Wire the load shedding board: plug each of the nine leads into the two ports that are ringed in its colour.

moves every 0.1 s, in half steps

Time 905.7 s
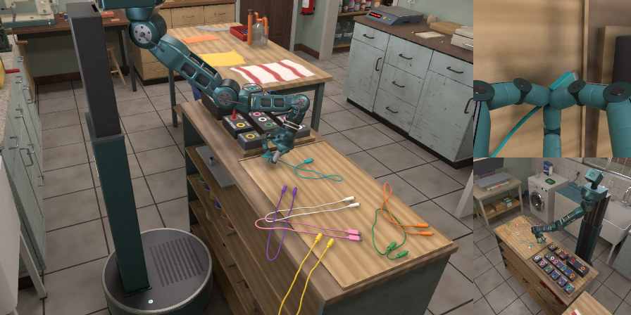C532 R534700559463589526513478597002t500489636i505503634m490505635e493641570

R500478500i498499499m505497497
Rt500504498i497498498
Rm506497496
hold
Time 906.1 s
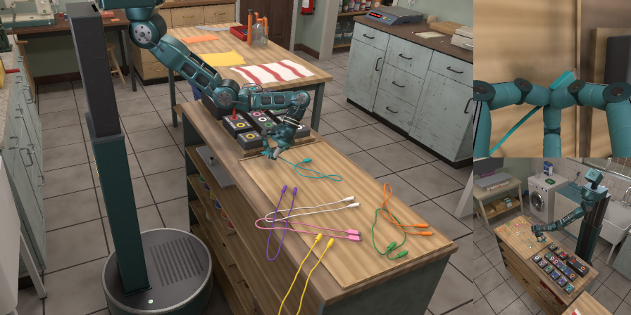C532 R534697559462589526513478597002t500489636i505503634m491505636e493641570

hold
R502480505504484506500t500505497i495497497m507496495
R506460511506466513500t500508495i492495494m511494492
R510450523504452517500t500509494m511493491
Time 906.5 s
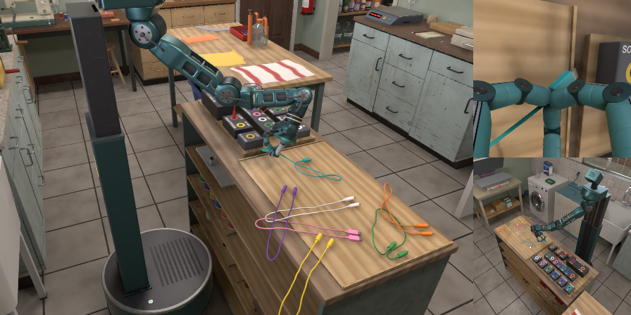C532 R535693560455586523502476597001t500490636i505503634m491505636e495637571

R512448535500442517500i491495493m512493491
R515444545492440516500
R513444548482442512500
R513446548474446500500t500509494
